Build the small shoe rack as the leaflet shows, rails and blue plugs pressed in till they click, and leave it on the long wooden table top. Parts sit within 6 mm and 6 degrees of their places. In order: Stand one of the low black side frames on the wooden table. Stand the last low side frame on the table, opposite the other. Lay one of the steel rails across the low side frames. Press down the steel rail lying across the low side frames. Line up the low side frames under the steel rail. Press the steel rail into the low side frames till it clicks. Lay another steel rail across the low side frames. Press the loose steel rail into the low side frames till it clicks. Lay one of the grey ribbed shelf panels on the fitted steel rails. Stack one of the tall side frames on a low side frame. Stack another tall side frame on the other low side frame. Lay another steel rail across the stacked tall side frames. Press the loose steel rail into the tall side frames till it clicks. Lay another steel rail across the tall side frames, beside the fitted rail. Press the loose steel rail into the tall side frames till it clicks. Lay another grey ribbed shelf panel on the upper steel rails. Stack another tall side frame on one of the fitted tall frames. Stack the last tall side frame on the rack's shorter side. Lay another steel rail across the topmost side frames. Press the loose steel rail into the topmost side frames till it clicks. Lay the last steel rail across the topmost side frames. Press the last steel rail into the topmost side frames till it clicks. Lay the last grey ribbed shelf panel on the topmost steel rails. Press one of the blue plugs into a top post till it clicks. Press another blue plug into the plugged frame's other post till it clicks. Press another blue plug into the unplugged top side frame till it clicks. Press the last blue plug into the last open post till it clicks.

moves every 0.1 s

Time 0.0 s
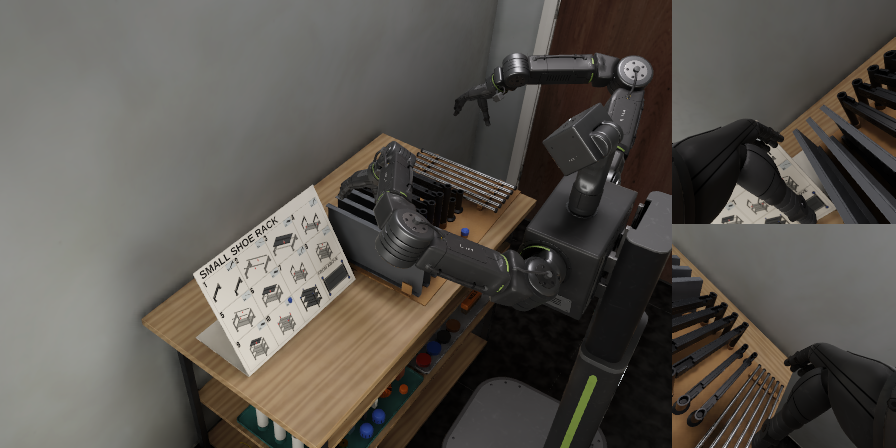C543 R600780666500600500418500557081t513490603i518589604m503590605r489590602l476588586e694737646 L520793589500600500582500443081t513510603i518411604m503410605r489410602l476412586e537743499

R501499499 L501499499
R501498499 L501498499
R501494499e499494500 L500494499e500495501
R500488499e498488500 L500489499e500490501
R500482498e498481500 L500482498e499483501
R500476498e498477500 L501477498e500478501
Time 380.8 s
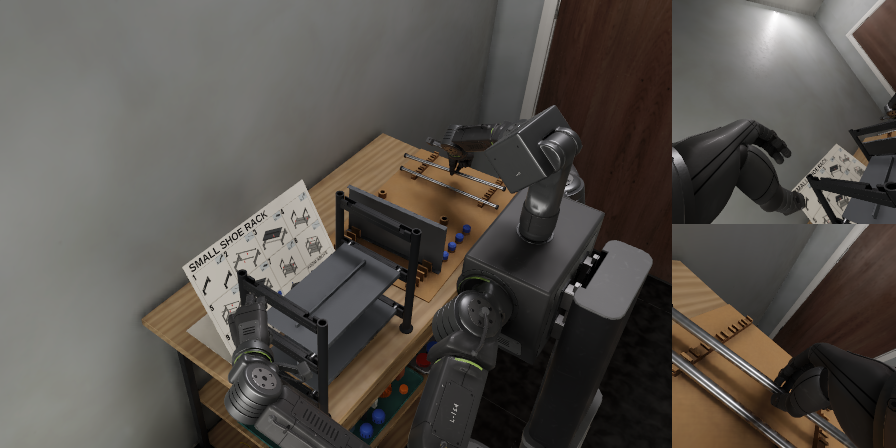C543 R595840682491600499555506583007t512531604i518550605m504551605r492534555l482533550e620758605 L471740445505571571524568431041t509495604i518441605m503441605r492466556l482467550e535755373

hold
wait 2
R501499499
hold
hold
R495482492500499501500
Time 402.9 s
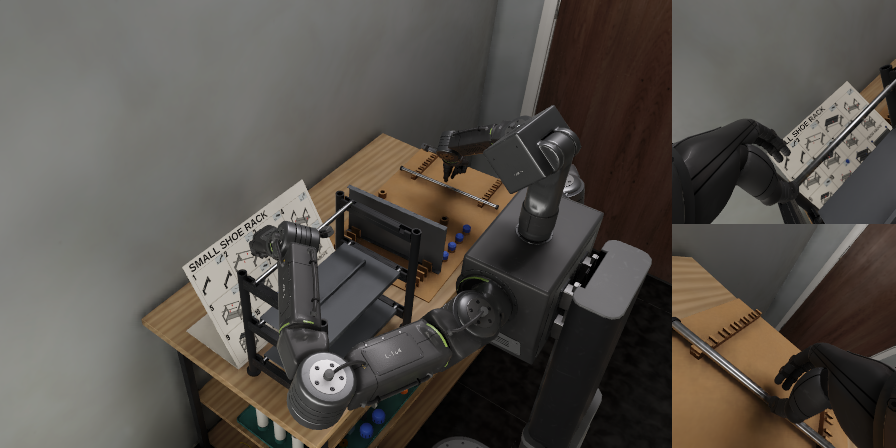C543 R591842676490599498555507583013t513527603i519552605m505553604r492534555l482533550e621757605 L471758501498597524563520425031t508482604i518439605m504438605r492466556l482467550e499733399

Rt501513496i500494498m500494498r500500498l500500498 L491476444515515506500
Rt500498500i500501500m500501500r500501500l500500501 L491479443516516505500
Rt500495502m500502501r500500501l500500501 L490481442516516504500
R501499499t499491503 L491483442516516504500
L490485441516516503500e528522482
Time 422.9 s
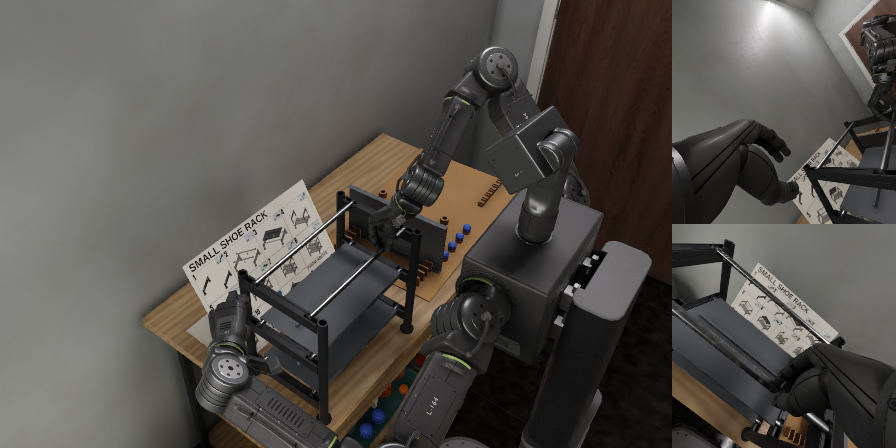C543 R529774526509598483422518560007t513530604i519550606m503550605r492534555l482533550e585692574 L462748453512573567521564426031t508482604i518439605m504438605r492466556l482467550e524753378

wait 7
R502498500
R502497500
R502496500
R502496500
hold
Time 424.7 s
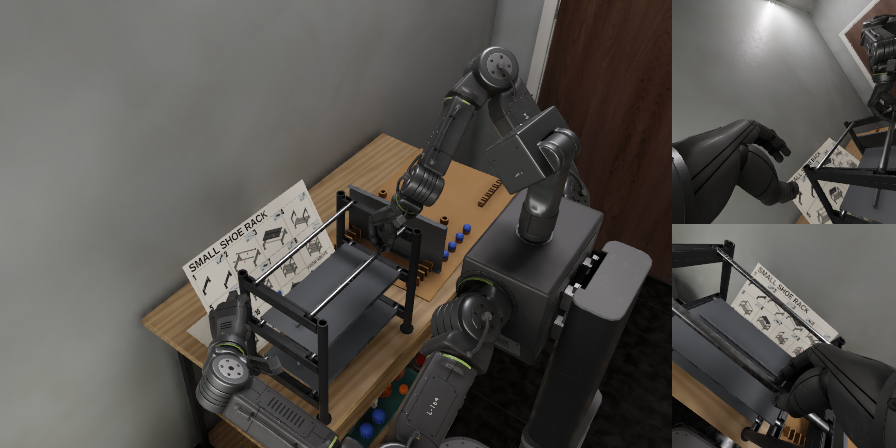C543 R530774526509598483422517560007t513531604i519551606m503550605r492534555l482533550e585692574 L462748453512573567521564426031t508482604i518439605m504438605r492466556l482467550e524753378

R502503500
hold
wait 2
Rt496486500i500510500m500511500
Rt495481498i500509499m500509498
Rt496482498i499509499m501509498
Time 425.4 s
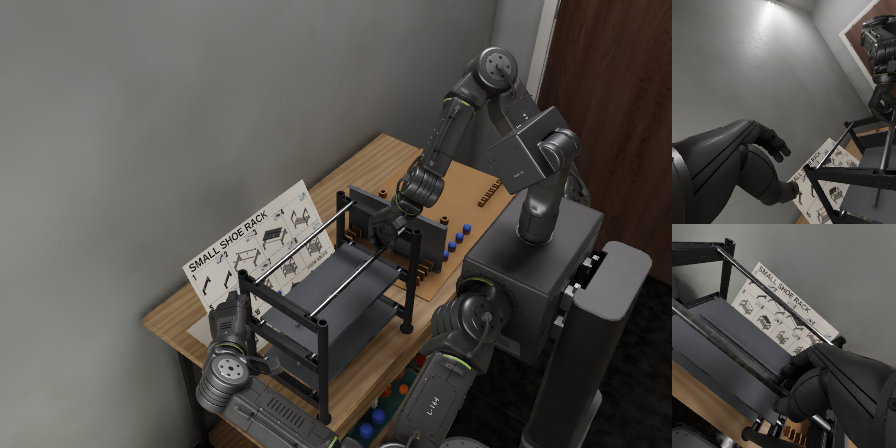C543 R530775526509598483422518560021t510523604i519556605m503556604r492534555l482533550e585693574 L462748453512573567521564426031t508482604i518439605m504438605r492466556l482467550e524753378

Rt498488499i500508500m500508500
Rt499499501i500503501m500504502
Rt500504502i500501501m500501503
Rt500506501
hold
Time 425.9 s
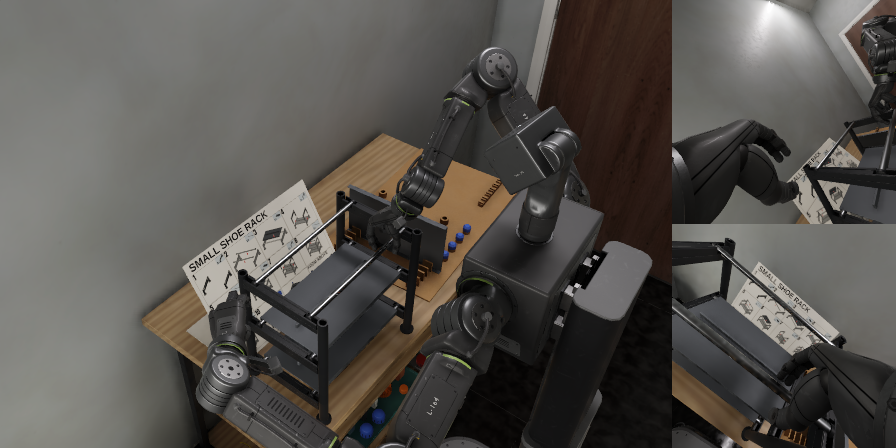C543 R530775526509598483422518560033t508516604i518562606m504562605r492534555l482533550e585693574 L462748453512573567521564426031t508482604i518439605m504438605r492466556l482467550e524753378

Rt500502500
hold
hold
R503480504499501500500t505504501i502494500m501494500
R504461508497502500500
R506452514495504499500t504504501
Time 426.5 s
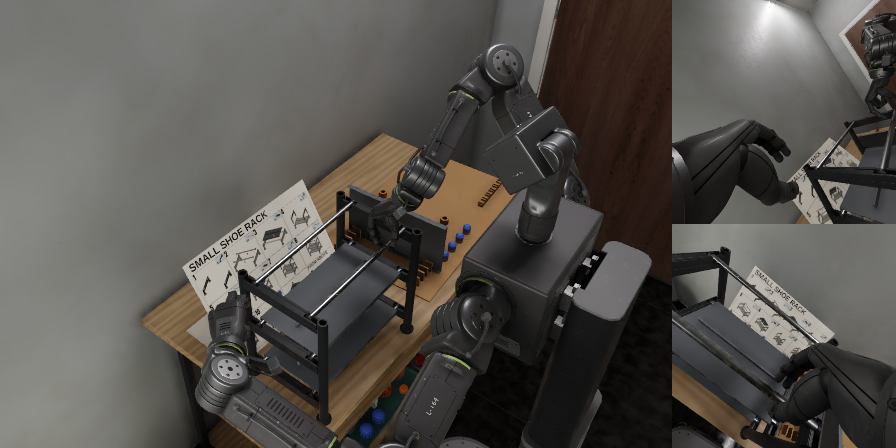C543 R530767527509598481423519561023t512521605i520556606m505556606r492534555l482533550e588692576 L462748453512573567521564426031t508482604i518439605m504438605r492466556l482467550e524753378

R509458521493505499500t501505499i500497499m501497499
R512470528491507498500t501512497i499494498m500494498r500500498l501500498e536504523
R513480536489510498500t500501500i500499500m501500500r500499500l501500500e538511527
R515492543486512497500i500501501e539519531
R517501549485514496500m500503501r500500501l500500501
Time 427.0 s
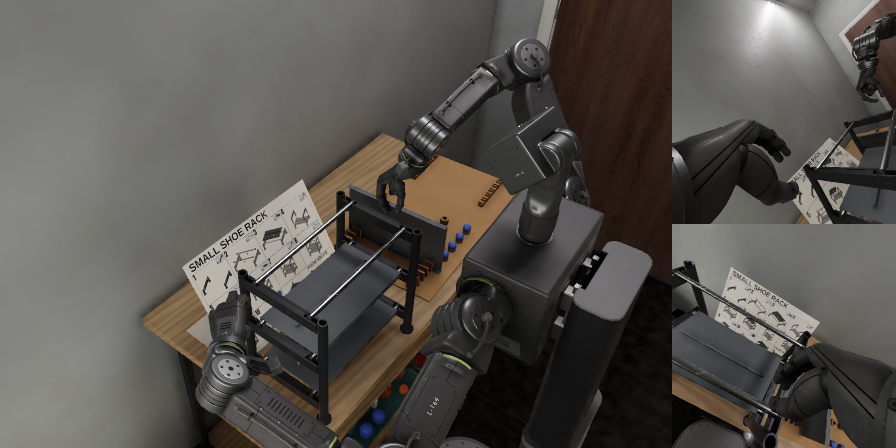C543 R535757541508593465432531566017t513525604i520554605m506555605r492533555l482533550e604694586 L462748453512573567521564426031t508482604i518439605m504438605r492466556l482467550e524753378

R520511552483515496500
R521519554483515496500
R521525554483515496500
R520529555483515496500
R520532554483516496500e540539516
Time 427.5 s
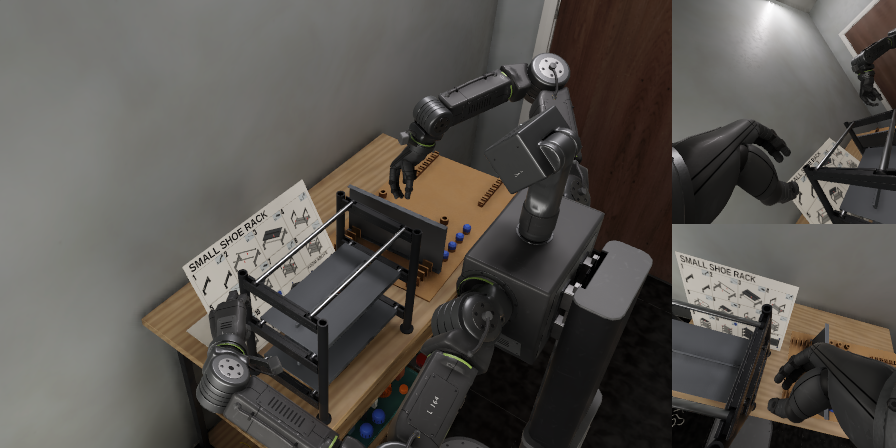C543 R542765563503581441449552569019t513524605i520555606m505555605r492534555l482533550e623711600 L462748453512573567521564426031t508482604i518439605m504438605r492466556l482467550e524753378

R521534554483516496500
R521537554483516496500
R521538554484515496500
R521540554484515496500
R521542554484515497500
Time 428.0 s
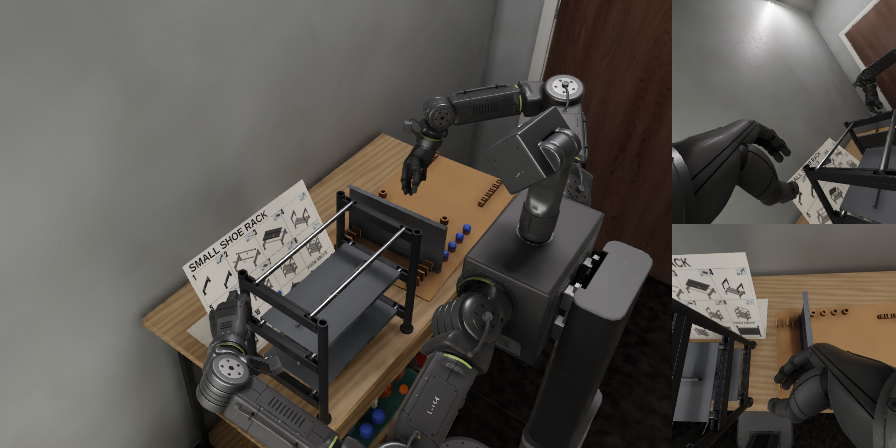C543 R550781585491563423468571562019t513524605i520555606m505555605r492534555l482533550e637727603 L462748453512573567521564426031t508482604i518439605m504438605r492466556l482467550e524753378

R521543553484516497500
R520544552484516497500
R520544551484516497500
R519545551485516497500
R518546550486516498500
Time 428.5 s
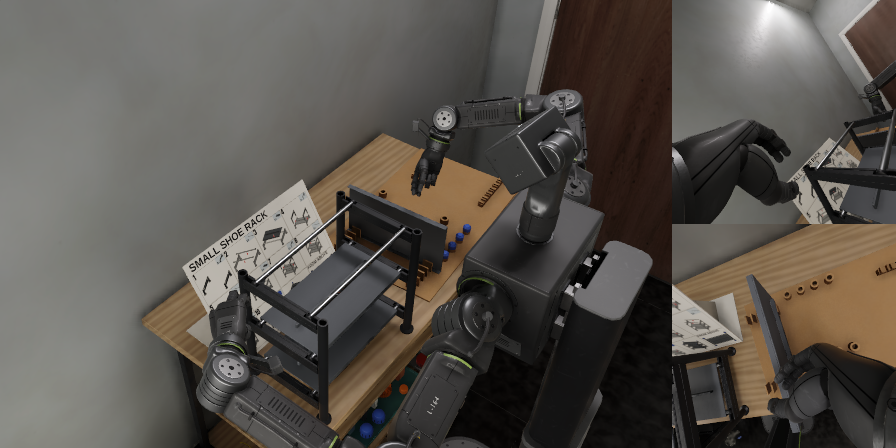C543 R558799607474543414484586548019t513524605i520555606m505555605r492534555l482533550e641737604 L462748453512573567521564426031t508482604i518439605m504438605r492466556l482467550e524753378

R517547549488517499500
R515549547490517499500
R513549545492517499500e479531503
R509550539494516499500
R504548532497515499500
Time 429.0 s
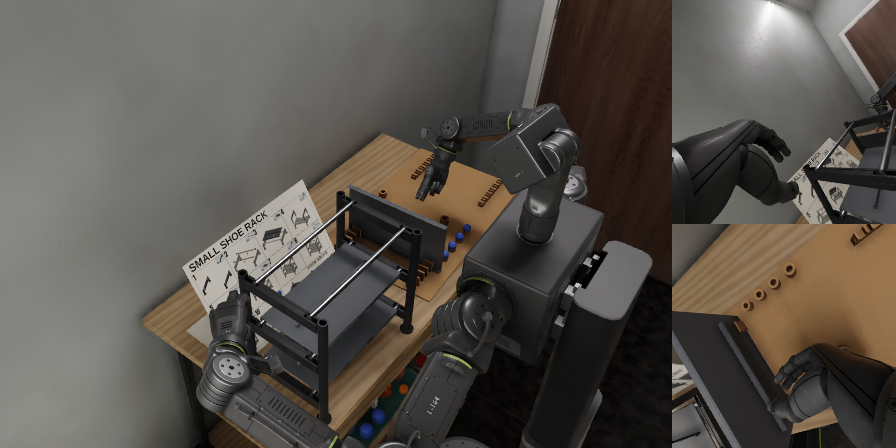C543 R563819626454531417495593537019t513524605i520555606m505555605r492534555l482533550e633748606 L462748453512573567521564426031t508482604i518439605m504438605r492466556l482467550e524753378

R498543520498512499500e478532498
R492536509498508499500
R486529496494506499500
R481523486490506499500e479526495
R478517478485506498500e480527493
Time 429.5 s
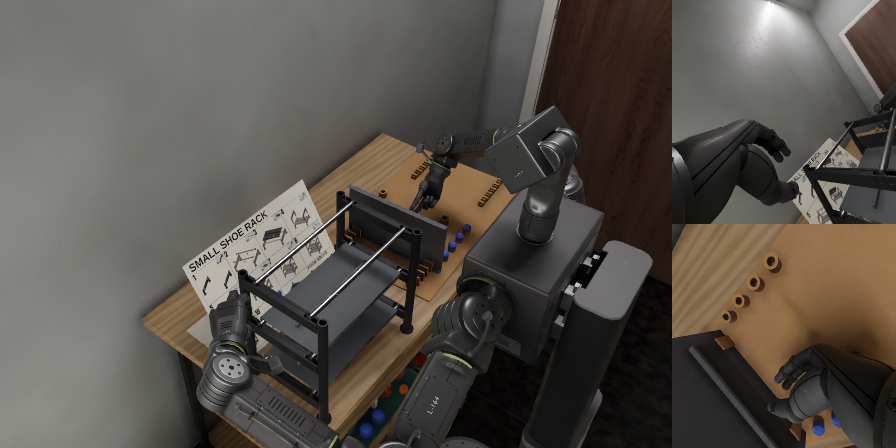C543 R558833628446525420501596529019t513524605i520555606m505555605r492534555l482533550e624761605 L462748453512573567521564426031t508482604i518439605m504438605r492466556l482467550e524753378

R478512474482505498500
R481507474481504498500
R486504478484502498500
R492501486490501499500
R497500493495500499500
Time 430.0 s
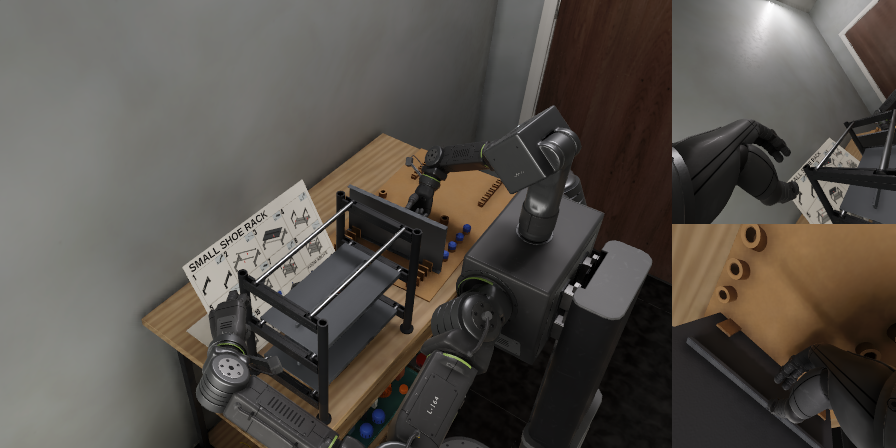C543 R551836619443508419504600507019t513524605i520555606m505555605r492534555l482533550e616769602 L462748453512573567521564426031t508482604i518439605m504438605r492466556l482467550e524753378

hold
hold
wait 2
R500500500
R500500499
R500500499
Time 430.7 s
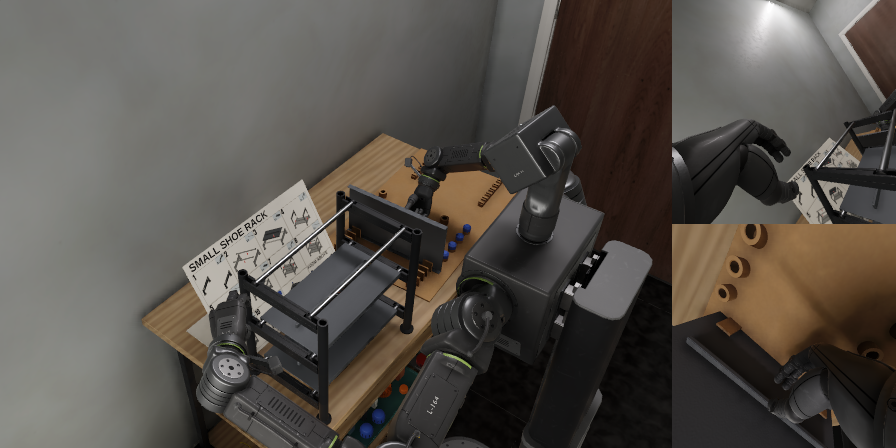C543 R551836619443508418505600506019t513524605i520555606m505555605r492534555l482533550e615769601 L462748453512573567521564426031t508482604i518439605m504438605r492466556l482467550e524753378

hold
hold
R498499496
R495499492
R493499489501500501500
R493499488
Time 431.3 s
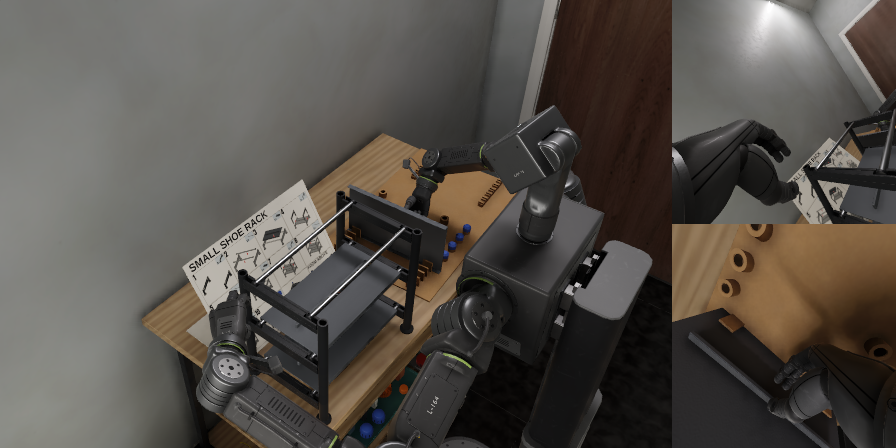C543 R549836617443508418504600507019t513524605i520555606m505555605r492534555l482533550e616769602 L462748453512573567521564426031t508482604i518439605m504438605r492466556l482467550e524753378

R494499489
R495499490
R495499491
R496500492
hold
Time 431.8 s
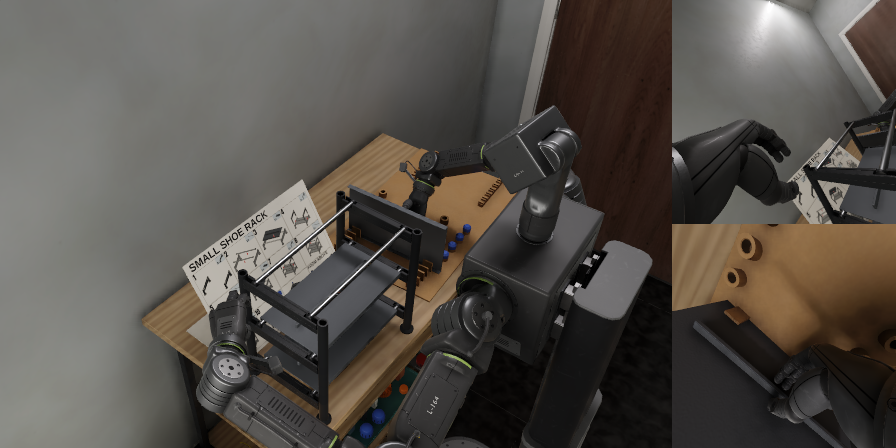C543 R546836613443508418504600507019t513524605i520555606m505555605r492534555l482533550e618768602 L462748453512573567521564426031t508482604i518439605m504438605r492466556l482467550e524753378

hold
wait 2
Rt500507500i500494500m500495500
R500499499
Ri500493500m500495500
Rt500506500i500493500m500494500
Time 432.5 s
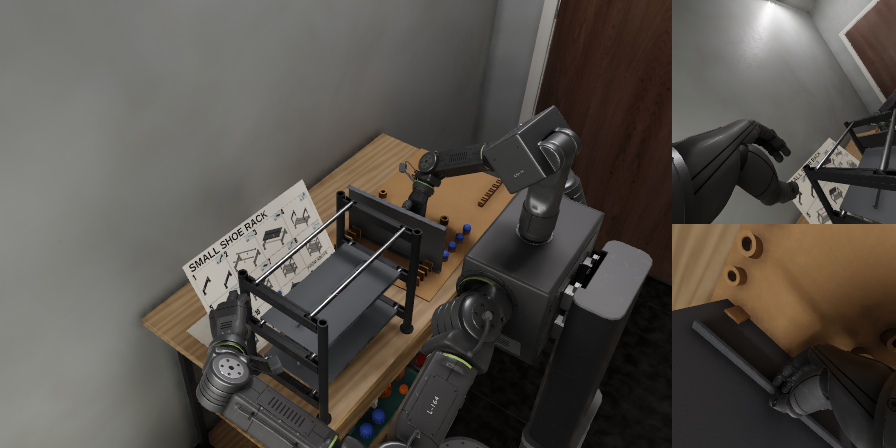C543 R546836612443508418504600507008t513530605i520549606m505551605r492534555l482533550e618768602 L462748453512573567521564426031t508482604i518439605m504438605r492466556l482467550e524753378

Rt500506500i500493500m500495500
Rt500501499i500494499m500494499
Rt500502499i500496499
Rt502521492i497488496m499492496r500500499l500500499
Rt505537480i495482491m499486491r500500497l500500498
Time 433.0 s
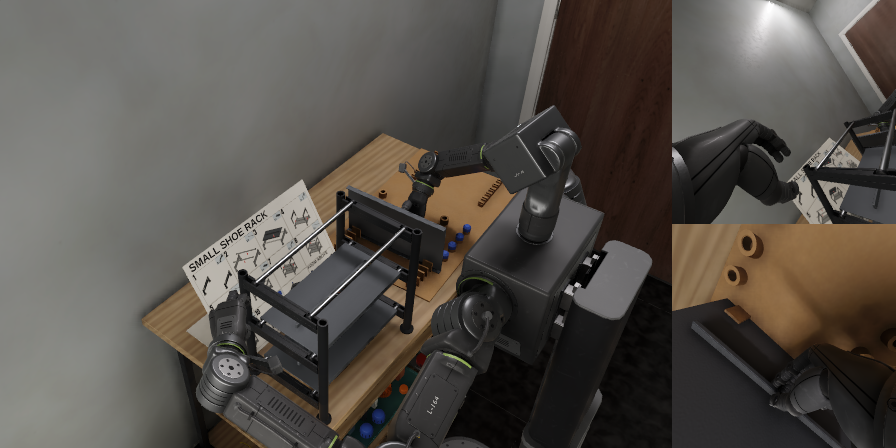C543 R546836612443508418504600507002t513531605i521545606m505545605r492534555l482533550e618768602 L462748453512573567521564426031t508482604i518439605m504438605r492466556l482467550e524753378

Rt507545469i492476486m498481487
Ri493475486m499481487l501500498
Ri493475486m499480487r500500498l501501498
R501499500r500500498
R501495500r500500498l500500498
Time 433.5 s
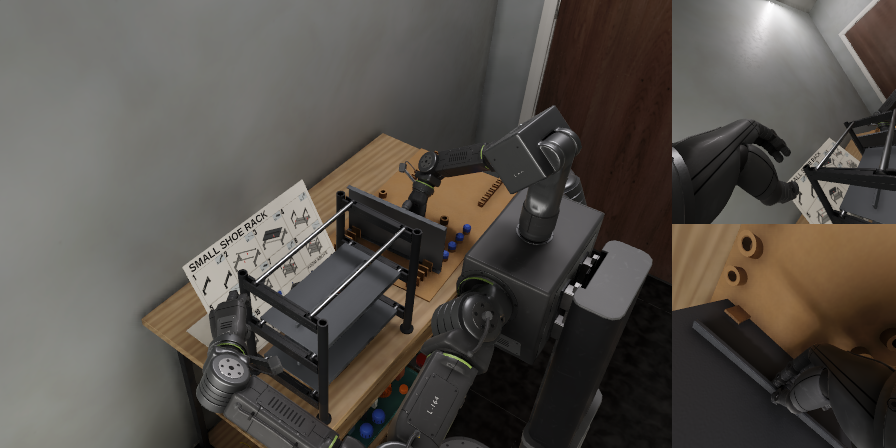C543 R546836613443508418504600507000t513533605i521545606m505545605r492534551l483534546e618768602 L462748453512573567521564426031t508482604i518439605m504438605r492466556l482467550e524753378

R501490500
R501481499t507542470r500500498l500500498
R501473499
R501458500
R501449500t508542470m498480486r499501498l500501499
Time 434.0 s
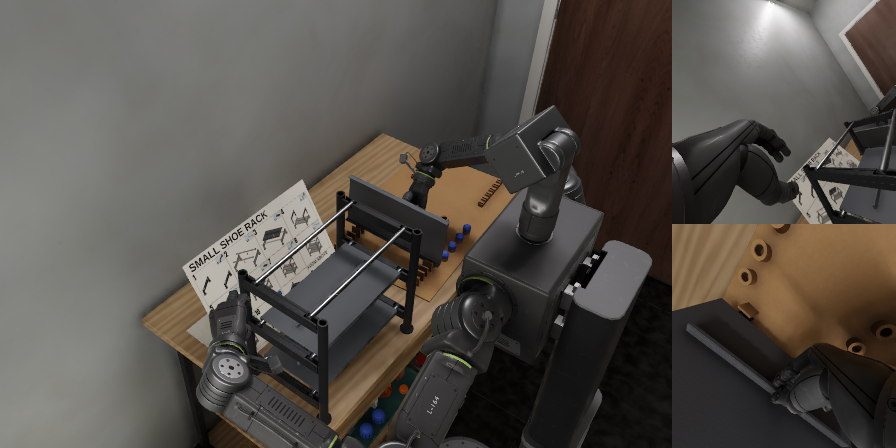C543 R546825613443509419504600507000t512533604i521545606m505546605r492534549l482534544e622763604 L462748453512573567521564426031t508482604i518439605m504438605r492466556l482467550e524753378

R501457500
hold
R502492499499500500500
R501498500
hold
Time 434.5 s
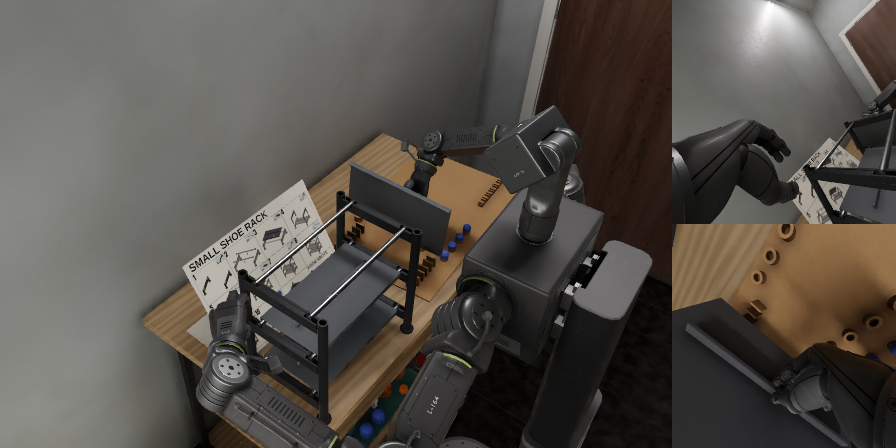C543 R546817613442508419505600507000t512533604i521545606m505546605r491535548l482534544e627758605 L462748453512573567521564426031t508482604i518439605m504438605r492466556l482467550e524753378

hold
R500477499506495501500
R500454498513491502500
R498435497519488503500
R497432494520487503500
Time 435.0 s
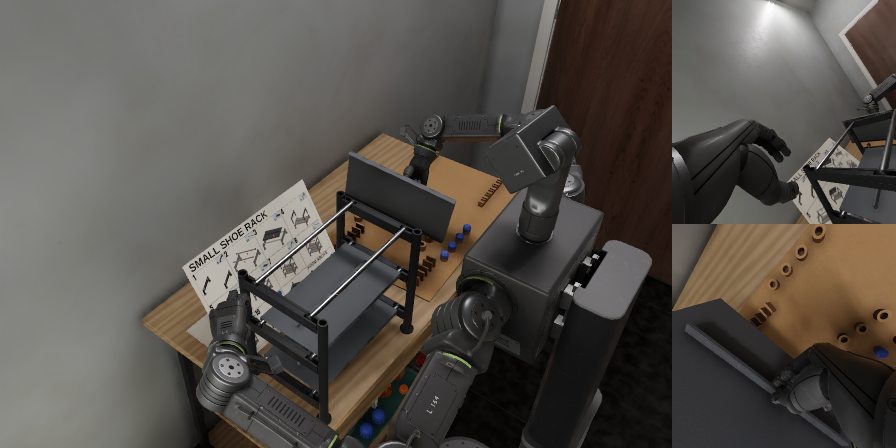C543 R546803612450520416501598522000t512533604i521545606m505546605r491535548l482534544e630752606 L462748453512573567521564426031t508482604i518439605m504438605r492466556l482467550e524753378

R495432491520486503500
R493433487520486502500
R491434482520486502500e499473500
R489435477520486502500e494468500
R486438471519486503500e492461498
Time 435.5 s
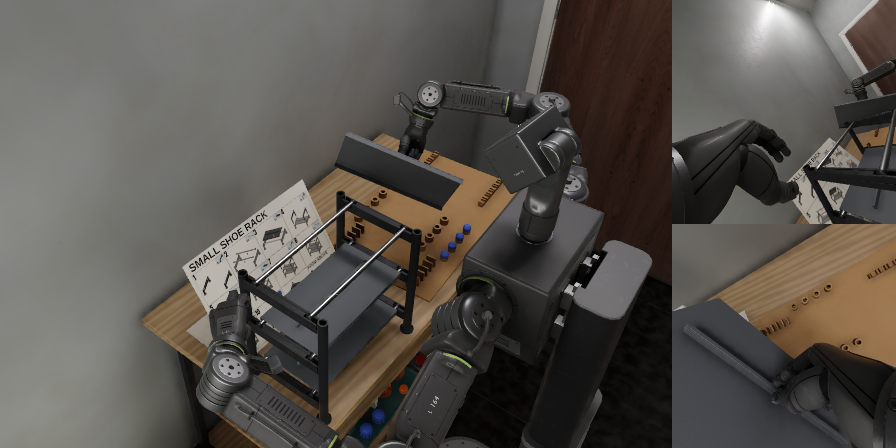C543 R542776605466544417492587549000t512533604i521545606m505546605r491535548l482534544e632740606 L462748453512573567521564426031t508482604i518439605m504438605r492466556l482467550e524753378

R484441466519486503500e486457497
R482446461519486503500e483452494
R480451457520486502500e480448490
R478457453520486502500e477446486
R477461449520487502500
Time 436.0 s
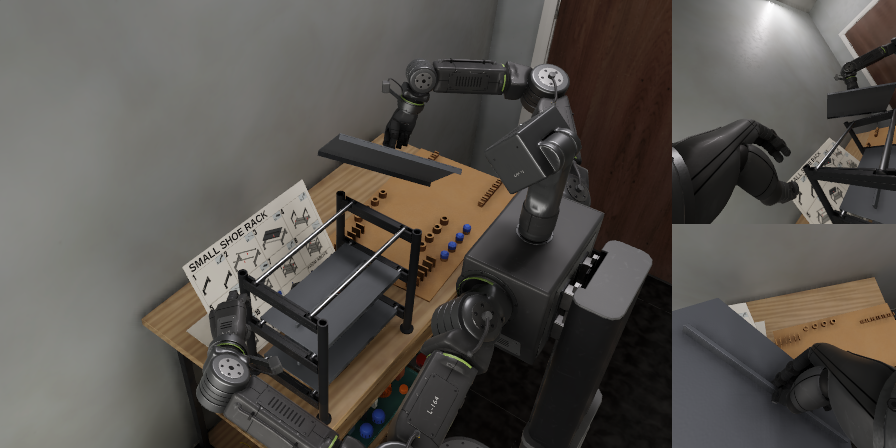C543 R534756589481566428477569569000t512533604i521544606m505546605r491535548l482534544e626720603 L462748453512573567521564426031t508482604i518439605m504438605r492466556l482467550e524753378

R476466446519487503500
R475471444519486503500
R474476443519486503500
R473480441519486503500
R473483440520487503500e456466469
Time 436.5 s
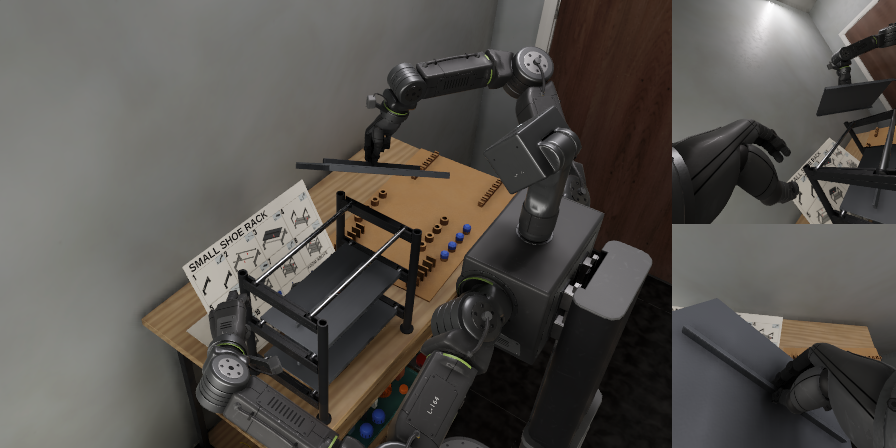C543 R523745565491584447460546579000t512533604i521544606m505546605r491535548l482534544e611704595 L462748453512573567521564426031t508482604i518439605m504438605r492466556l482467550e524753378

R473486439520487503500e456466463
R473488439520487503500t510542470i492475485m498479485r500501499l500501499e455468458
R474492438519486503500e455473455
R474496439519486503500e455477451
R474501440519486503500
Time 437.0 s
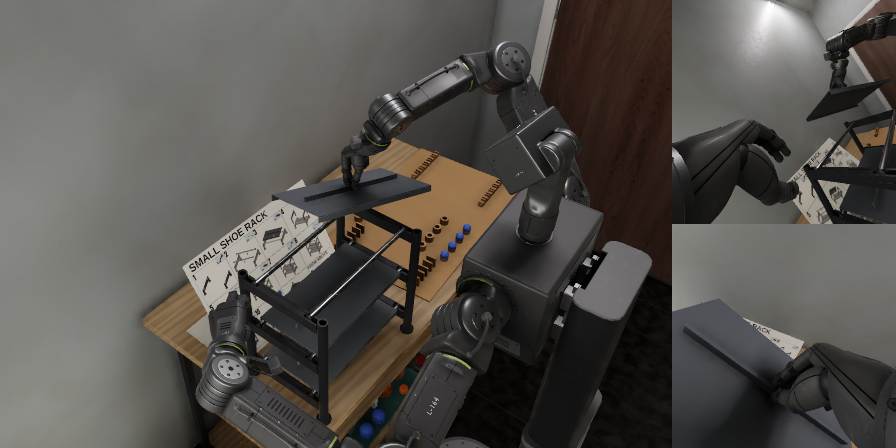C543 R510742540496596473443520579000t512533605i521544606m505546605r491535547l482535543e592691578 L462748453512573567521564426031t508482604i518439605m504438605r492466556l482467550e524753378

R475508443518487503500
R478515448518488503500
R483523458516489503500
R488528468514490503500
R493532480512491502500
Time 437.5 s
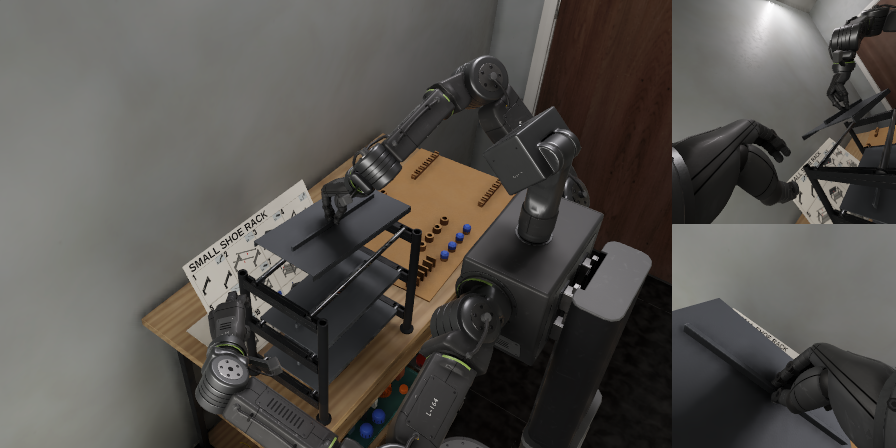C543 R501751521496600497429499571000t512533605i521544606m505546605r491535547l482535543e576689558 L462748453512573567521564426031t508482604i518439605m504438605r492466556l482467550e524753378

R497531489510493502500e479513487
R500522495507495501500e485512494
hold
hold
hold
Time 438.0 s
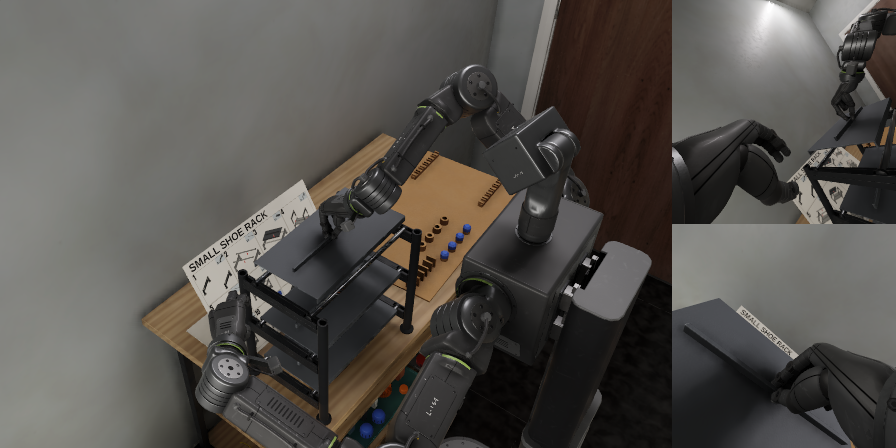C543 R500758520495600504426493566000t512533605i521544606m505546605r491535547l482535543e571692555 L462748453512573567521564426031t508482604i518439605m504438605r492466556l482467550e524753378

R502499500
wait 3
R502499501
hold
hold
R503509501501501501500e493509503
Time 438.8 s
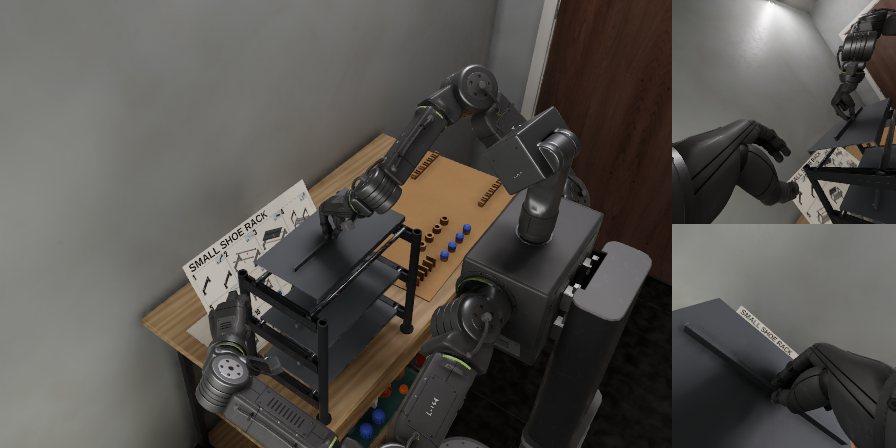C543 R500758520495600504426493567000t512533605i521544606m505546605r491535547l482535543e571692555 L462748453512573567521564426031t508482604i518439605m504438605r492466556l482467550e524753378

R503518502e488517507
R502521502501501501500e486520508
R502517501e488518507
R502512500e491514505
R502509500e492513505
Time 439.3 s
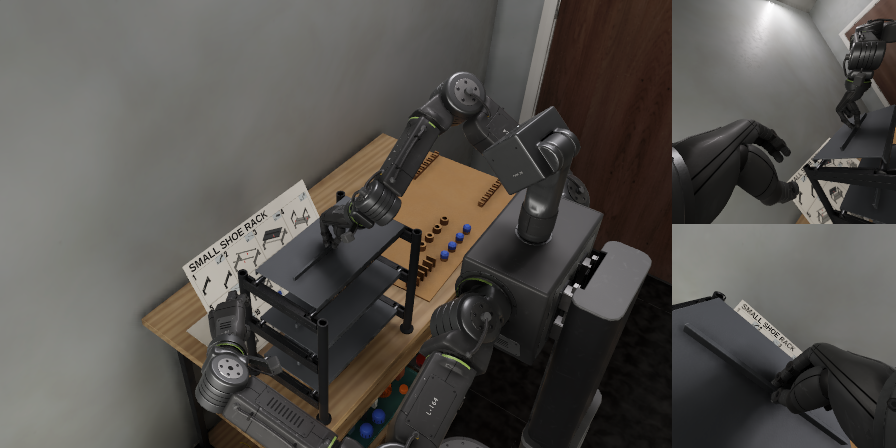C543 R501766520494600505426492567000t512533605i521544606m505546605r491535547l482535543e566699558 L462748453512573567521564426031t508482604i518439605m504438605r492466556l482467550e524753378

R502507500
R502506500
R502506500
R502505500
hold
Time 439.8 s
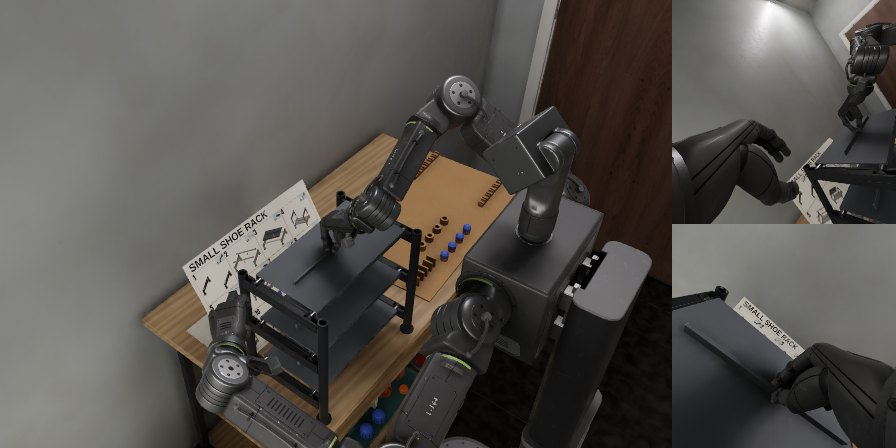C543 R501769520494600505426492567000t512533605i521544606m505546605r491535547l482535543e565701559 L462748453512573567521564426031t508482604i518439605m504438605r492466556l482467550e524753378

hold
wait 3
Rt505524489i496486494m499489494
Rt499500500i500499500m500499500
Rt500499500i499501500m500501500
Rt500499500i498502500m500502500
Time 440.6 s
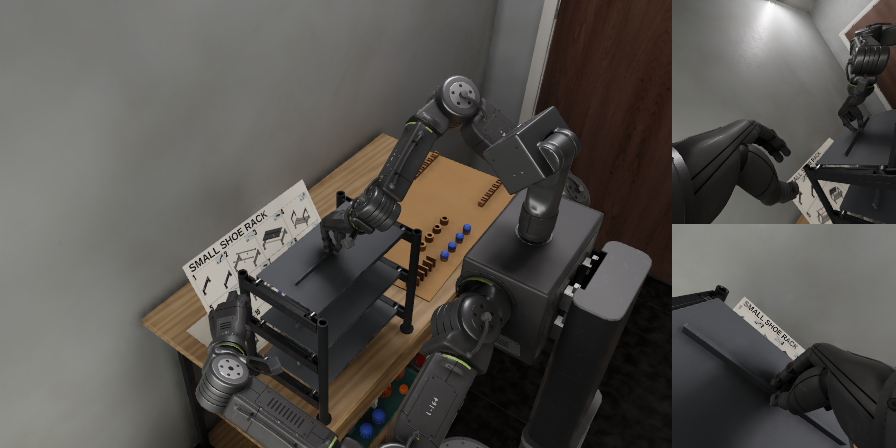C543 R501769520494600505426492567004t512530605i521545606m505547606r491535547l482535543e565702559 L462748453512573567521564426031t508482604i518439605m504438605r492466556l482467550e524753378

Rt500499499i500503499m500502499
Rt500499499i501507500m500503499
Rt501494499i501511498m500508500r500500502l500499503
Rt501492499i499511499m500509500r500499503l500499502
Rt500493500i499507500m500506501r500499506l501498505
